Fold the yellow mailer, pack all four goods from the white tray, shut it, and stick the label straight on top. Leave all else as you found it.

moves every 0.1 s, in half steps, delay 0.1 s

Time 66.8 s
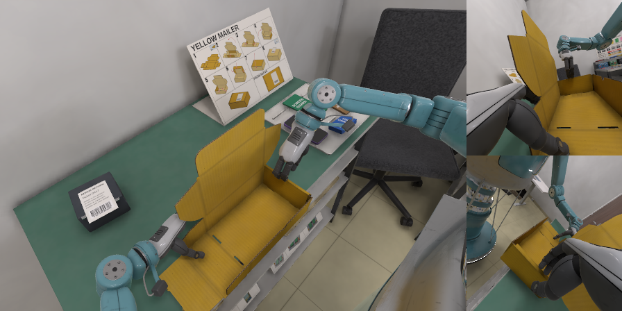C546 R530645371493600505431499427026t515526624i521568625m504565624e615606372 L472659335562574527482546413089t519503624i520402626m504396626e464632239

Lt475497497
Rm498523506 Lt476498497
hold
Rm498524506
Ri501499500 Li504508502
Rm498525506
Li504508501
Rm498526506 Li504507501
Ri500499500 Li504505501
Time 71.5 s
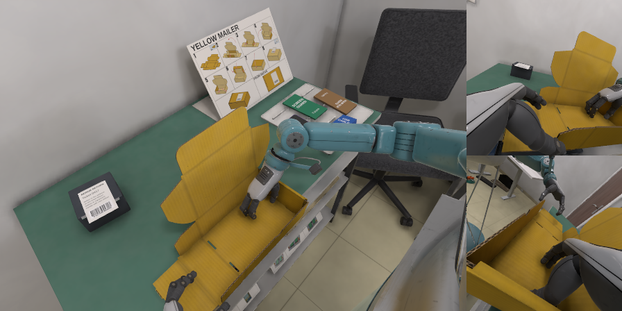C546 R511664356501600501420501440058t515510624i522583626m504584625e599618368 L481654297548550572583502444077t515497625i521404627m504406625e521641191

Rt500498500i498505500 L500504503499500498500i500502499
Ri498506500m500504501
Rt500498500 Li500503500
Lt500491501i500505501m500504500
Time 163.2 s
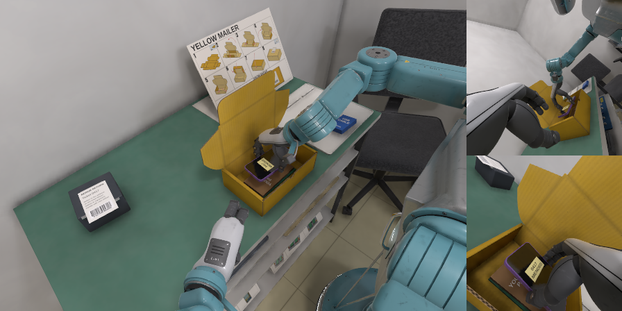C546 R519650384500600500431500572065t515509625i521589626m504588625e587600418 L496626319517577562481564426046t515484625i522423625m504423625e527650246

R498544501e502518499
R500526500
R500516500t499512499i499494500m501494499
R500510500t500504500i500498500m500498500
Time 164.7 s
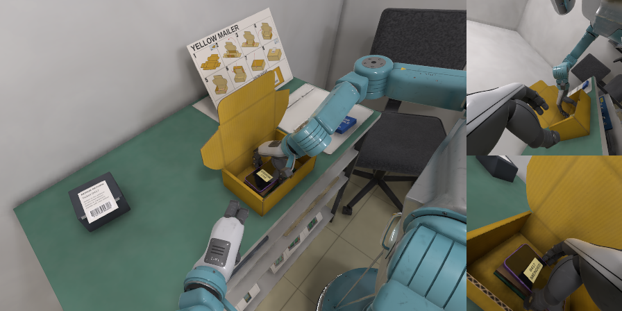C546 R518660384500600500431500572077t515501625i521593625m504593625e588605418 L496626319517577562481564426046t515484625i522423625m504423625e527650246

R504436499t500502500i500498500m500497500
R511410505t500504500i500496500m500495500
R523404516499502498500i500496500m500495500e515446521
R550432541498502497500t500504500i500495500m500495500e538458544
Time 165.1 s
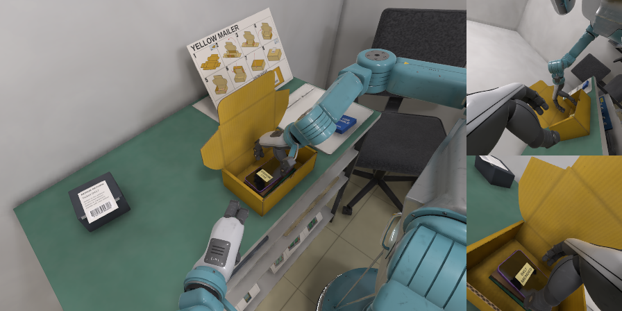C546 R520645385500600500431500572071t515504625i521590625m504589625e589597421 L496626319517577562481564426046t515484625i522423625m504423625e527650246

R574468565497502495500t500504500i500495500m500496500e564482565
R588490578495504493500t500504500e585498573
R589498579495504493500t500499500i500499500m500499500e593504567
R589504579495502493500t500504500i500497500m500498500e601506561
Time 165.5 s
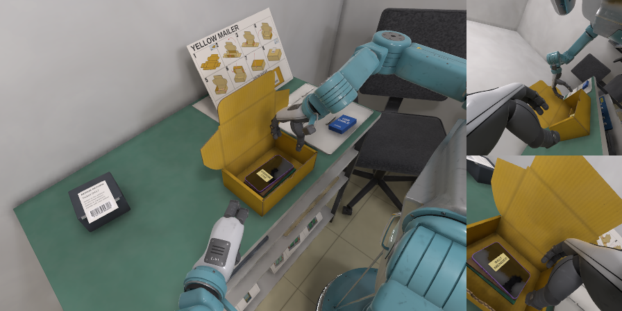C546 R536638399503600497433504574062t515508625i521585625m504585625e606595435 L496626319517577562481564426046t515484625i522423625m504423625e527650246

R589506579495502493500t500501500i500499500m500499500e606506555
R589506579495504493500t500503500i500498500m500499500e612506546
R590508577495504493500t500501500i500501500m500501500e617506536
R592518573495504493500e619510524
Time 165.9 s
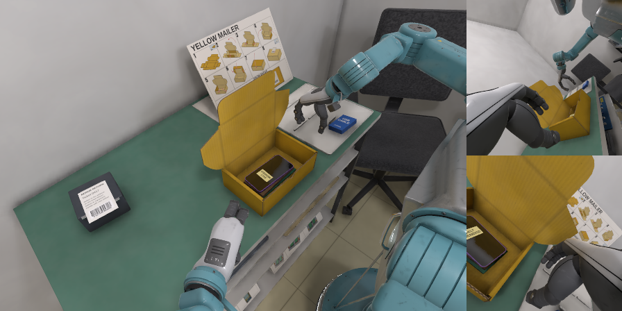C546 R556639415506600494434509575059t515509625i521583625m504584625e630596445 L496626319517577562481564426046t515484625i522423625m504423625e527650246

R594530569495504493500e618514513
R593536564495504493500e622514503
R591536561495502493500
R581532553
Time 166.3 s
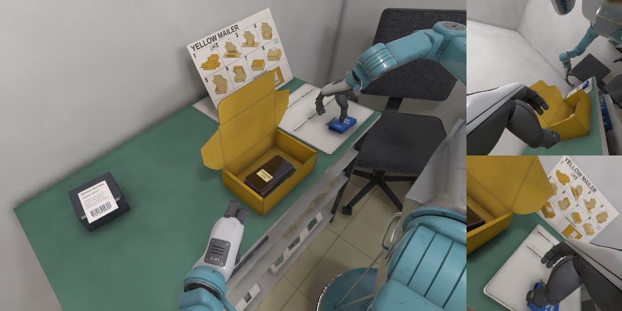C546 R576646430510599490437514576059t515510625i521584625m504584625e657599446 L496626319517577562481564426046t515484625i522423625m504423625e527650246

R563526542499502498500
R536516524
hold
R500500500
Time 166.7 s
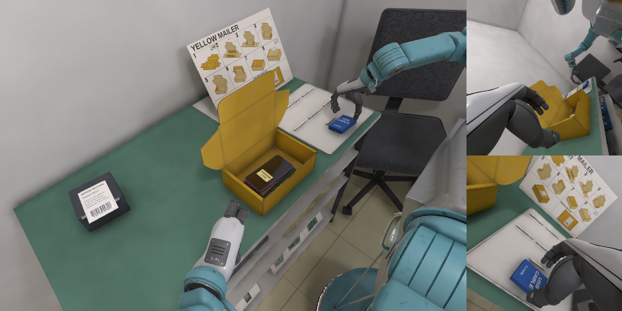C546 R587650437511599489438516576059t515510625i521584625m504584625e668600444 L496626319517577562481564426046t515484625i522423625m504423625e527650246

hold
R500504500
R500528500
R501550497
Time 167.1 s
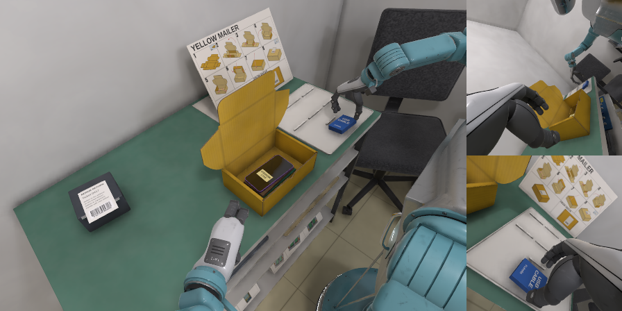C546 R587651437511599489438516576059t515510625i521584625m504584625e668600444 L496626319517577562481564426046t515484625i522423625m504423625e527650246

R501548497
R501534497
R504518495
R507510493m500499500
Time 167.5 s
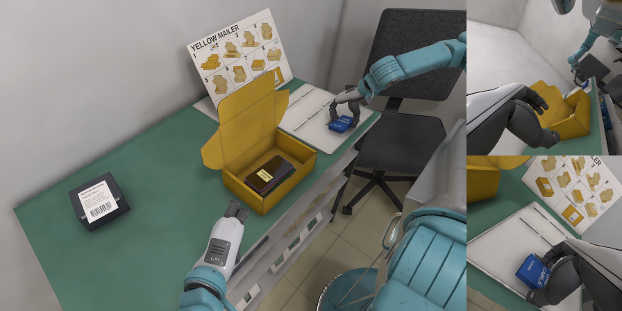C546 R587660437511599489438516577060t515510625i521585625m504585625e668604443 L496626319517577562481564426046t515484625i522423625m504423625e527650246

R505504494
hold
hold
Rt500502500i500497500m500497500
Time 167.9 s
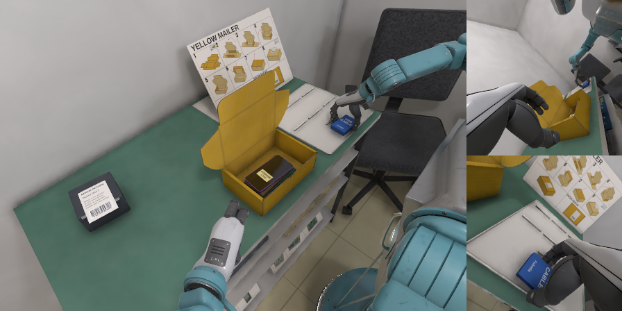C546 R588661435511599489438516576059t515510625i521584625m504584625e669604443 L496626319517577562481564426046t515484625i522423625m504423625e527650246

Rt500504500i500495500m500495500
Rt500504500i500495500m500495500
Rt500504500i500495500m500495500
Rt500500499i500499500m500499500
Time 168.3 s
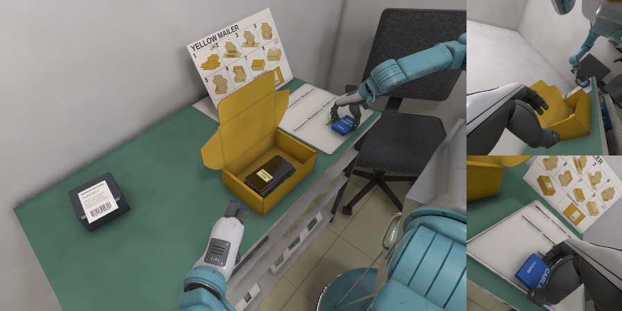C546 R588661435511599489438516577053t515512625i521580626m504580625e669604443 L496626319517577562481564426046t515484625i522423625m504423625e527650246

Rt500506499i500497499m500499499
Rt500513499i500493499m500497499
Rt501517498i500491499m500495499
Rt501515498
